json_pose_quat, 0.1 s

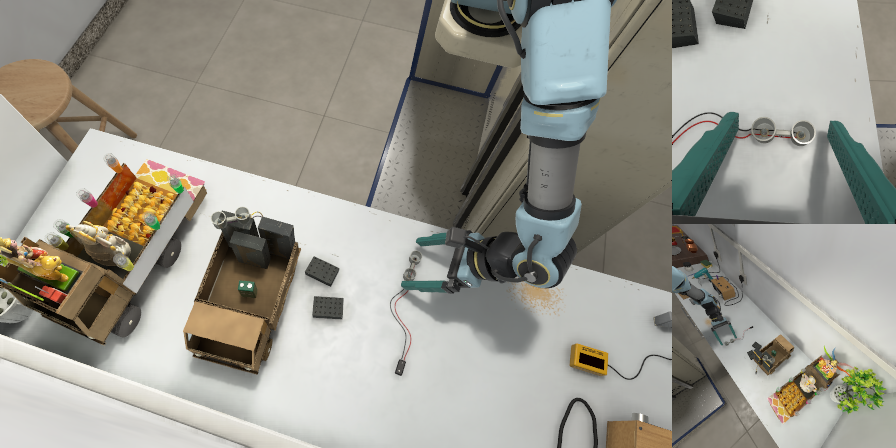R 653 -129 35, -5 -63 -78, -100 7 0, 80. Camera 965 -191 816, -40 -12 -91, -30 95 1
{"arm": {"position": [0.653, -0.129, 0.035], "rotation": [0.246, 0.643, -0.689, 0.227], "gripper": 0.080}}

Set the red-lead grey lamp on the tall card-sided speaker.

{"arm": {"position": [0.653, -0.130, 0.023], "rotation": [0.240, 0.644, -0.691, 0.224]}}
